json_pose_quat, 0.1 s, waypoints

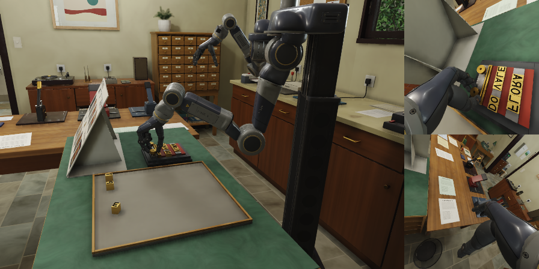R 340 -401 312, 0 0 -100, 97 -26 0, 96, tips 15 -12 123, 21 106 124, 4 106 125, -13 107 122, -28 104 102. L 511 167 50, -5 2 -100, -92 38 6, 20, tips 21 -29 124, 25 -65 126, 4 -62 125, -10 -42 56, -22 -42 51. Base. Camera 297 1156 446, 3 -95 -32, -100 -4 2
{"right": {"position": [0.340, -0.401, 0.312], "rotation": [0.001, 0.792, 0.610, -0.003], "gripper": 0.096, "thumb": [0.015, -0.012, 0.123], "index": [0.021, 0.106, 0.124], "middle": [0.004, 0.106, 0.125], "ring": [-0.013, 0.107, 0.122], "little": [-0.028, 0.104, 0.102]}, "left": {"position": [0.511, 0.167, 0.050], "rotation": [0.016, 0.557, -0.830, -0.026], "gripper": 0.020, "thumb": [0.021, -0.029, 0.124], "index": [0.025, -0.065, 0.126], "middle": [0.004, -0.062, 0.125], "ring": [-0.010, -0.042, 0.056], "little": [-0.022, -0.042, 0.051]}, "base": [0.000, 0.000, 0.000]}

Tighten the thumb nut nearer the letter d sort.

{"right": {"rotation": [0.002, 0.790, 0.613, -0.002]}, "left": {"position": [0.509, 0.166, 0.050], "rotation": [0.022, 0.623, -0.781, -0.026], "gripper": 0.025, "thumb": [0.021, -0.026, 0.124], "index": [0.025, -0.069, 0.125], "middle": [0.004, -0.066, 0.125], "ring": [-0.010, -0.043, 0.056], "little": [-0.021, -0.042, 0.051]}, "base": [0.000, -0.001, -0.001]}
